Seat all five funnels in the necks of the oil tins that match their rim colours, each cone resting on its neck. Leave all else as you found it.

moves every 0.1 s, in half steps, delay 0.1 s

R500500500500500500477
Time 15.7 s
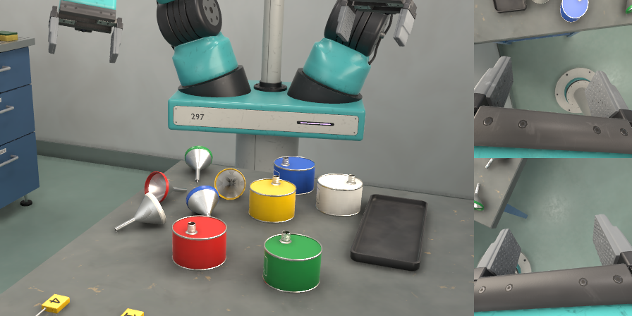C518 R433544526502580440406482472094 L557535525474588460419503558094

R507502491498500498500 L502498500502494502500
R519504479495502497500 L508498499505486507500
R535506457484506489500 L510496498509470515500
R554506436470512479500 L512496498514452522500
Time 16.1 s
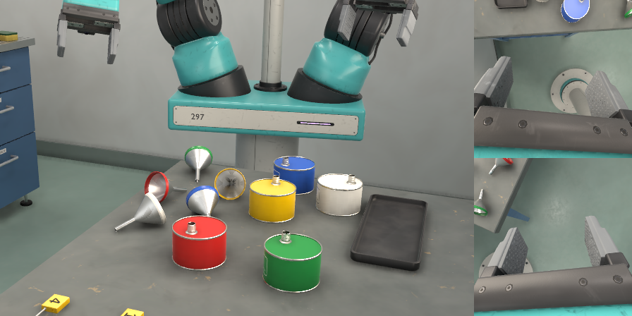C518 R436544523504578437405483474071 L558535525474588460414498551094

R555508432465508476500 L512498498514450524500
R549506443468496479500 L510498498514456520500
R543504452470490481500 L506498501511460516500
R543502454473484482500 L506498499511462516500
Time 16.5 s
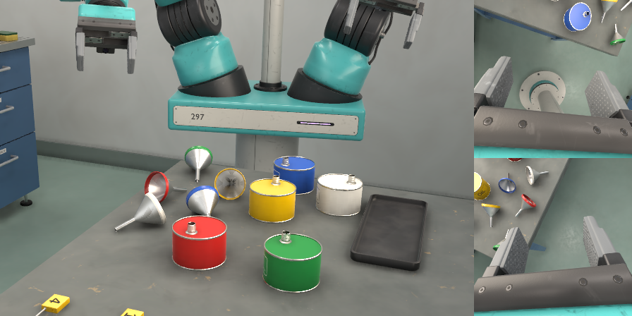C518 R447546510514559421403494479071 L560534524474588460404480517094

R546504451473474484500 L506498499514458520500
R552506446471464485500 L506498499514450524500
R554506448474454488500 L508498499517444526500
R554508450479446494500 L510498498517442528500
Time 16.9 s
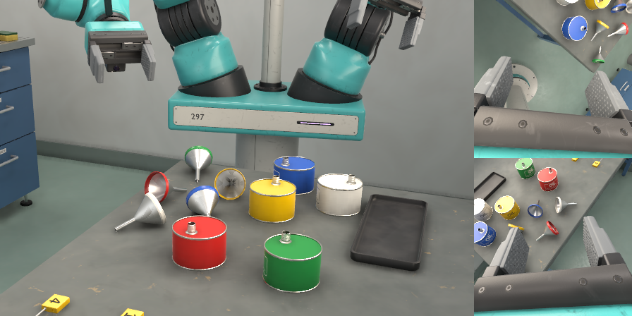C518 R458547498538539416409499459071 L562534524474588460409464481094

R553510454484442501500 L510498498517440528500
R550512459488440510500 L510498498519438529500
R545512464491438520500 L508496499519436529500
R539516467495442527500 L508496499519436529500
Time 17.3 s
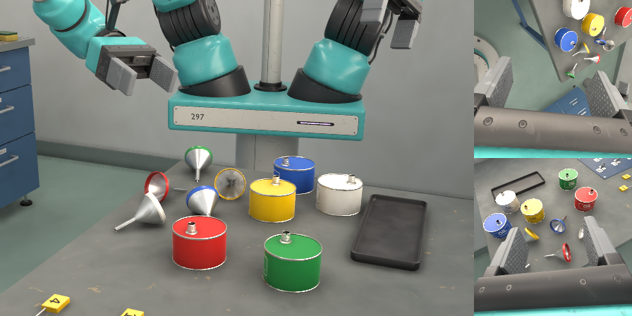C518 R469548488570532436436489424071 L564533524474588460438453438094

R537516467498444535500 L510498500519436529500
R533518470501448542500 L510498500519438529500
R528518473502454548500 L510498498519438529500
R524518474503458554500 L510496498519436529500
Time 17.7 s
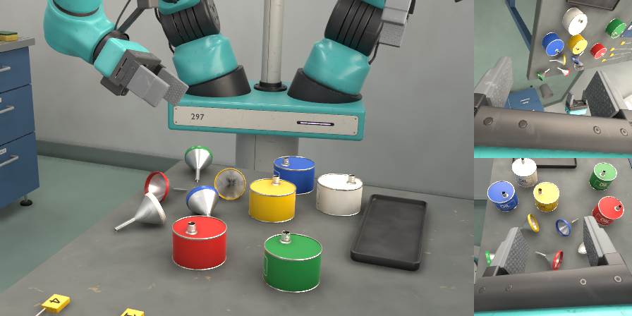C518 R477552481579553468477477405071 L566532524474588460486456412094

R520518474502462557500 L510496498517438530500
R516518473502466559500 L510496498517438530500
R514518475501470563500 L510498498519436529500
R510514476499472565500 L510498500519436529500
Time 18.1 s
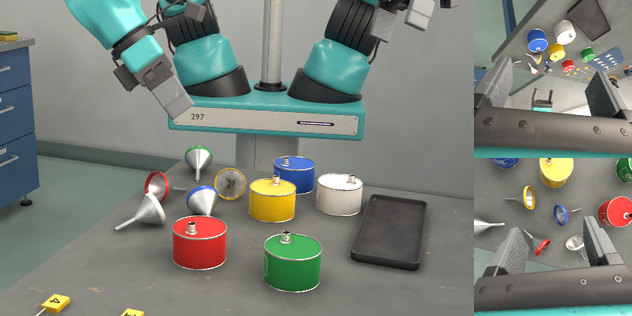C518 R481556476555583489515477404071 L568532524474588460539471412094

R508514476497474565500 L510498498519438529500
R508516474495476566500 L510496498519436529500
R509516472493476564500 L510496498519436529500
R509518470490476563500 L510498498519436529500
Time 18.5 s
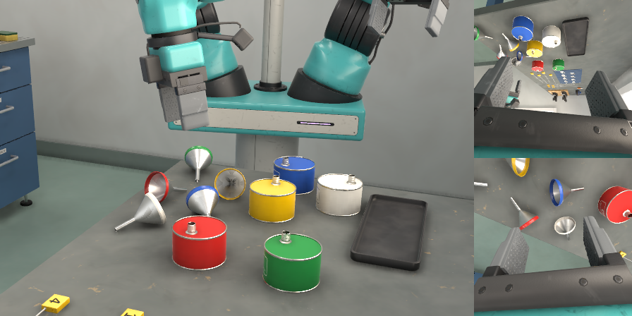C518 R483559470512599493541489410071 L570531523474588460580495440094

R508524474490480550500 L510498498519436529500
R503528479492488534500 L510496500517438530500
R502522487495494519500 L510496500517438530500
L510498498519438529500
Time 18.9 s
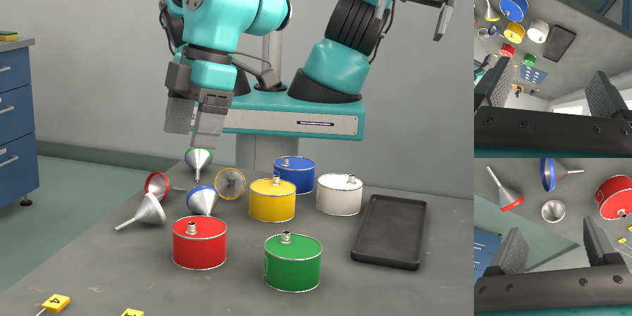C518 R484563465480597487554500416071 L573530523474588459597522485094

L510498498519438529500
L510498498519436529500
L510496498519436529500
L510496498519436529500
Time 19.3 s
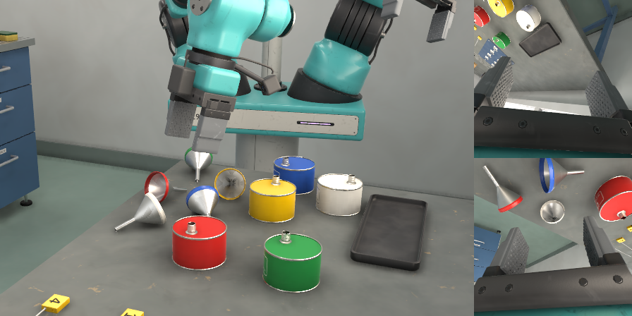C518 R484564464479597487554500416071 L575530523474588460585541535094

L510498498519436529500
L510498498519438529500
L510496498519436529500
L510496500517436530500
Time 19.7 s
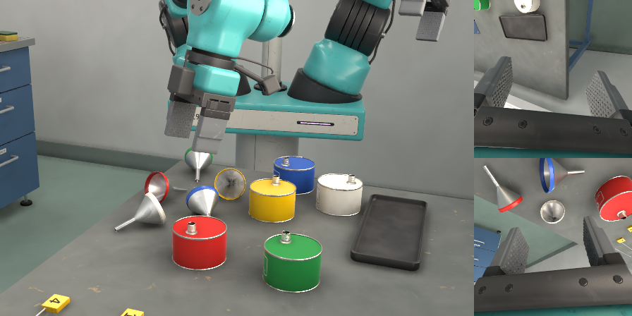C518 R484564464479597487554500416071 L577529522474588460547547575094

L510498500517438530500
L508498499519438529500
L508496499519438527500
L510496498519436529500
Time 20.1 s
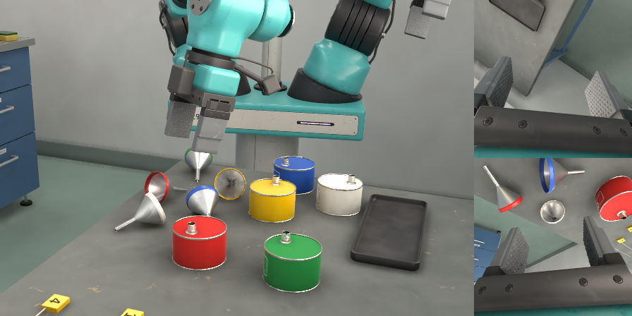C518 R484564464479597487554500416071 L579528522474588460495540591094

L510498498517436530500
L510498498519436529500
L510496500519438529500
L510496498517440528500
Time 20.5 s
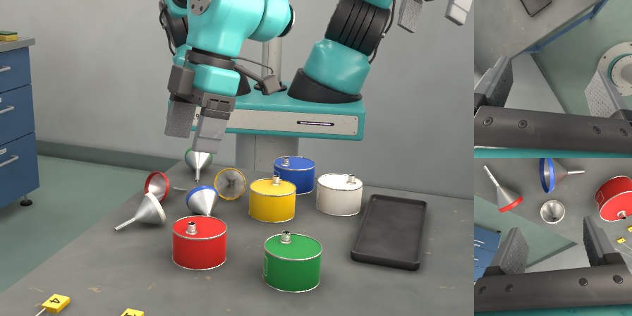C518 R484564464479597487554500416071 L581528522474588460445520581094

L510498498514450522500
L508498499511466516500
L504498499506482509500
L502500500
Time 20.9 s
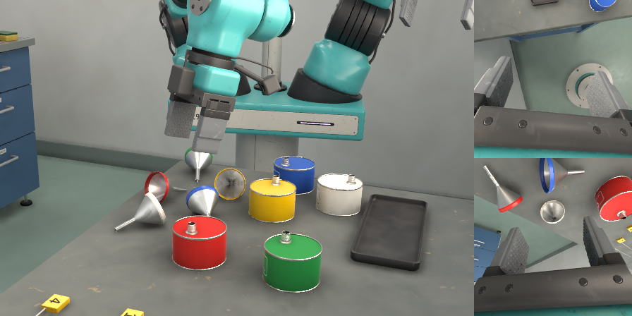C518 R484564464479597487554500416071 L583527522474588460420503559094

hold
hold
R498504498
R489518494
R478534490498500502500
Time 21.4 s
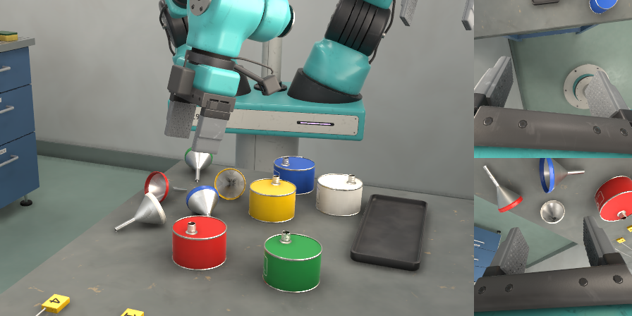C518 R484564464479597487554500416071 L583527522474588460419503558094

R469548487497500507500
R467558485493502509500
R465562484492504512500
R466562481490504514500
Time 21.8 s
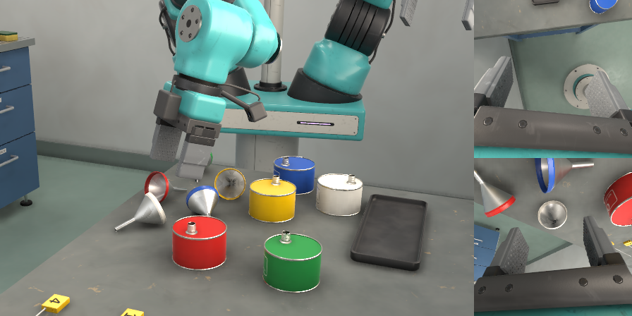C518 R478574462475596484553500415071 L583527522474588460419503558094

R471558485493502509500
R478550490497500505500
R486534492
R493522495
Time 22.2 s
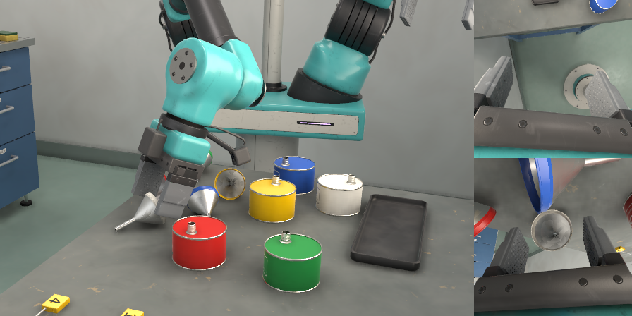C518 R472587458468593481552500415071 L583527522474588460419503558094

R498508498
hold
hold
R500500500500500500472
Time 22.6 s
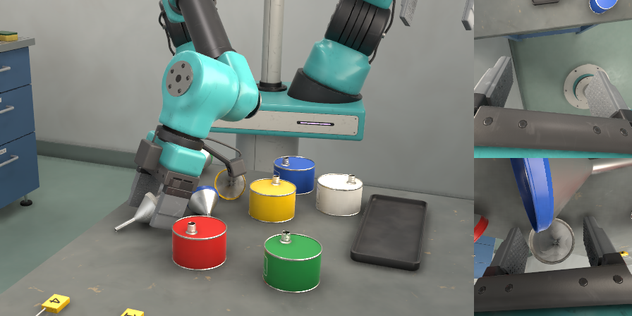C518 R471590458468593480552500415071 L583527522474588460419503558094

hold
hold
hold
hold
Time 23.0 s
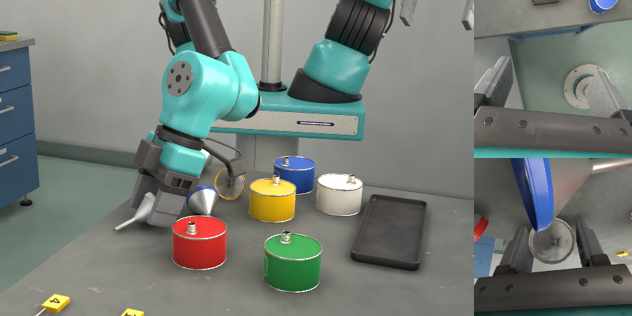C518 R471590458468593480552500415049 L583527522474588460419503558094

hold
hold
R500500500500500500490
hold
hold
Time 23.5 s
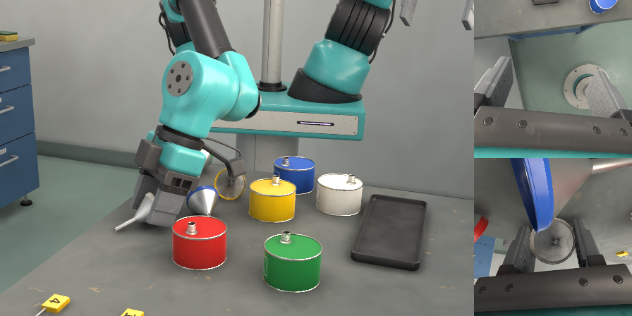C518 R471590458468593480552500415048 L583527522474588460419503558094

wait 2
R500492500
R502478500500500498500
R515454504496504490500
R528436511495510483500
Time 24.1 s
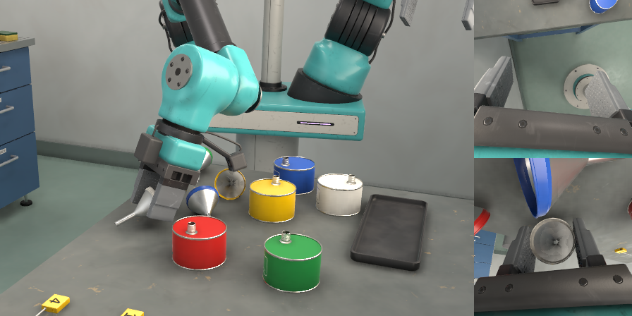C518 R471586458469593480552499414048 L583527522474588460419503558094

R546430519492520467500
R561436524490526453500
R574438530491530445500
R581448533494530444500
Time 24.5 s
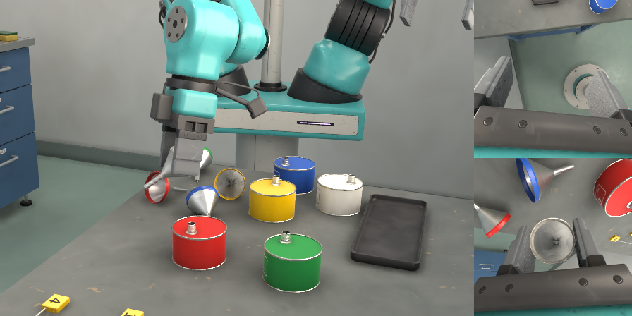C518 R482571462492597476535481408048 L583527522474588460419503558094

R585458536498530443500
R590466537502530443500
R592472539504528442500
R590478537507526446500
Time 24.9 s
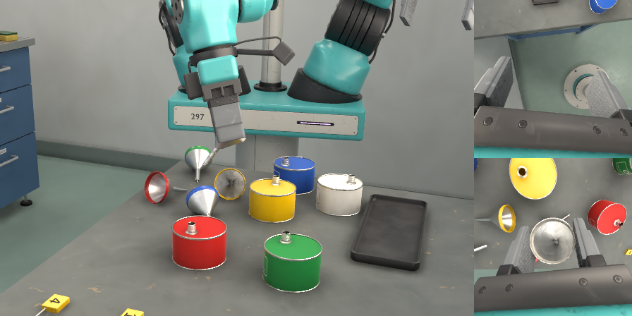C518 R501562470527592473502472404048 L583527522474588460419503558094

R588486538513524445500
R585490536515522445500
R579496533516520449500
R570502531516518453500
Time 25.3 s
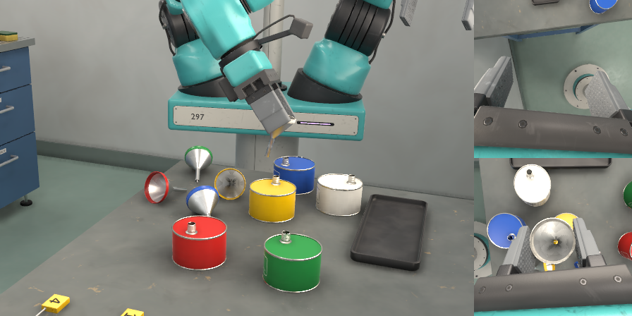C518 R520560478557578473476485404048 L583527522474588460419503558094

R555506523514512465500
R537508516508506478500
R520506509
hold
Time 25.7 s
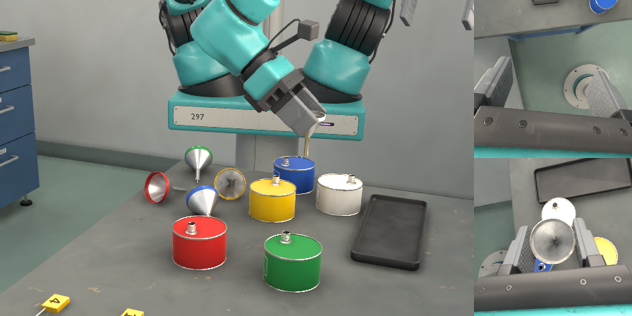C518 R530561483571566474466499406048 L583527522474588460419503558094

hold
hold
hold
R527502489
R553504477
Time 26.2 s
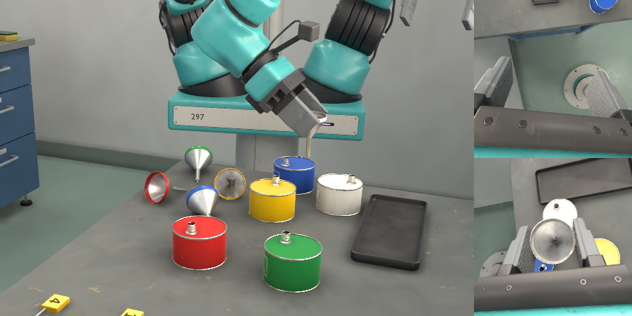C518 R531561483571566474466499406048 L583527522474588460419503558094

R564508473
R562510471500500498500
R547514478
R528514487
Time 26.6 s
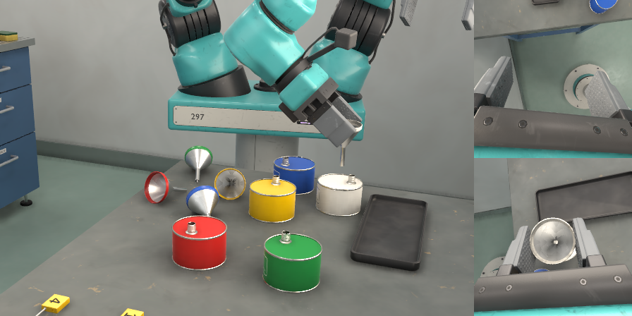C518 R544563477571566475467500406048 L583527522474588460419503558094

R511512496
R502512500
R498514500
R500514500
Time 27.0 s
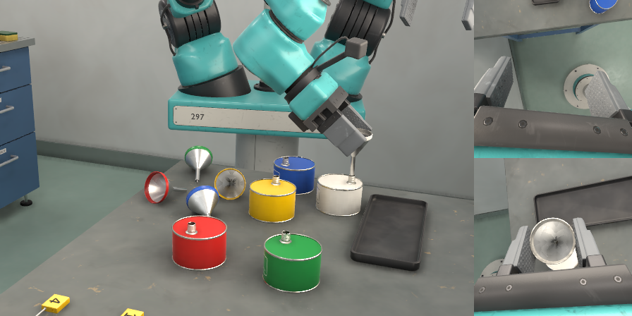C518 R547566476571565475467500406048 L583527522474588460419503558094

R500508500
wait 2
R500500500
R500502500
R500510500
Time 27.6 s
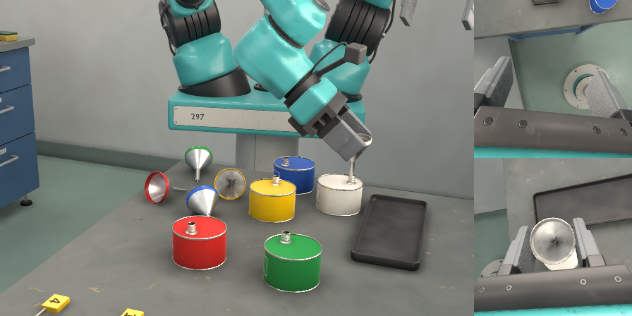C518 R547567476571565475467500406048 L583527522474588460419503558094

R500518500
R500524500
R500524500
R500520500
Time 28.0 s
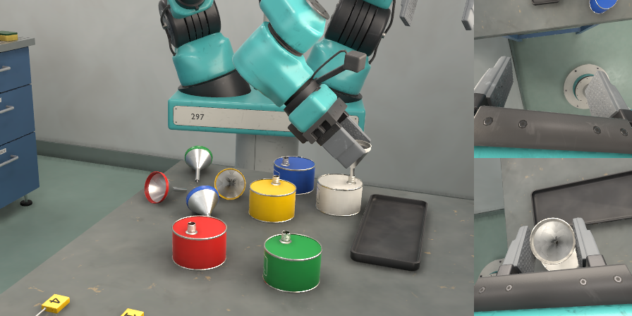C518 R547571476571565475467500406048 L583527522474588460419503558094

R500514500
R500508500
hold
hold
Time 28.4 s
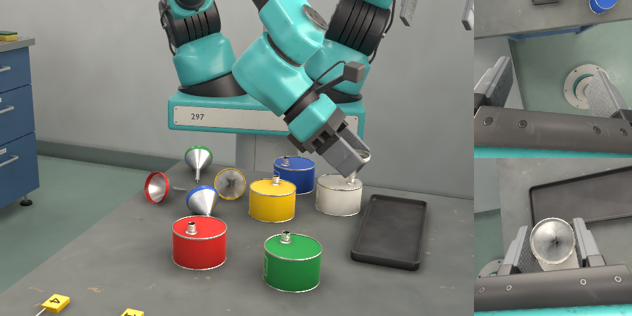C518 R547574476571565475467500406048 L583527522474588460419503558094

R500502500500500502523
hold
R500500500500500500500
hold
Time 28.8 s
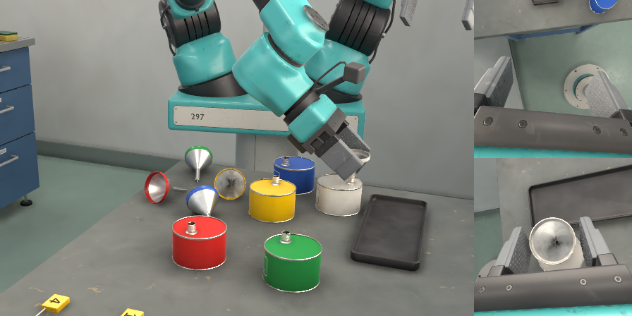C518 R547574476571566475467500406067 L583527522474588460419503558094

hold
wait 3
R491482506498498502500
R476464514495494509500
R458464528488482524500
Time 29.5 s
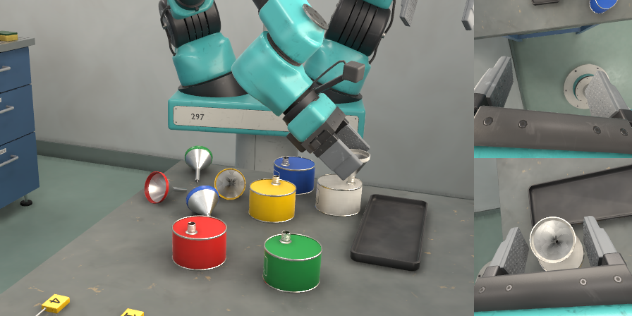C518 R546573476571566475467499406071 L583527522474588460419503558094

R448476537481468542500
R444484542479460552500
R446494542479458554500
R444498540479454554500
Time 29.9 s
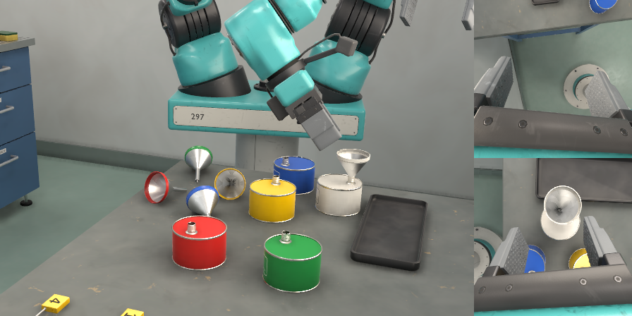C518 R535566484556580479490481402071 L583527522474588460419503558094

R442500542479452552500
R443502544481452552500
R440504543482452550500
R438504543481448546500
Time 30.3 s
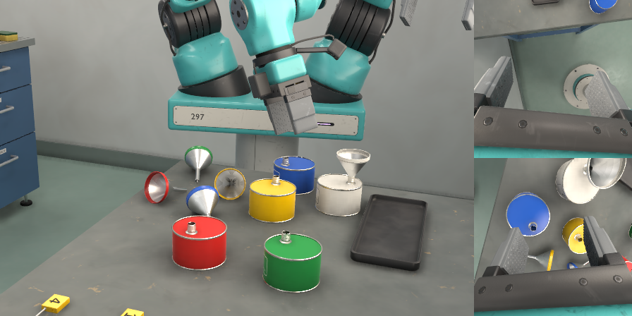C518 R523566493528594480534470411071 L583527522474588460419503559094

R437504547483446543500
R439504547484446539500
R437504545484446537500
R439504545485446531500
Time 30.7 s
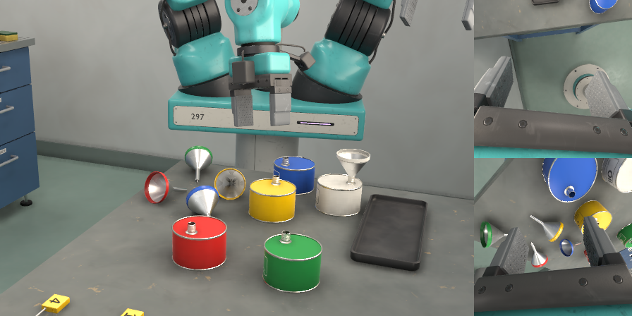C518 R510567503506596474574478436071 L583527522474588460419503558094

R443506544486446527500
R443508544486448523500
R444508542487448517500
R448510539488450512500
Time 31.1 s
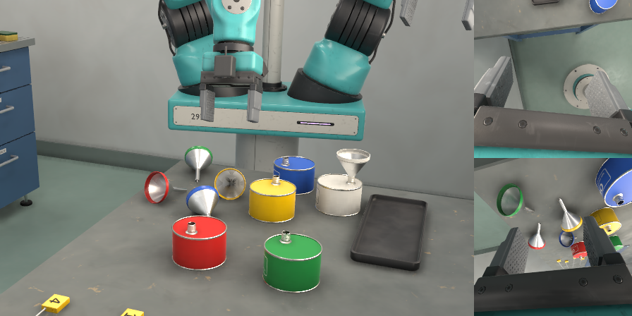C518 R497569513498593463596491473071 L583527522474588460419503558094

R450516537488452512500
R458524528491464508500
R470530515498478502500
R485526505500490502500
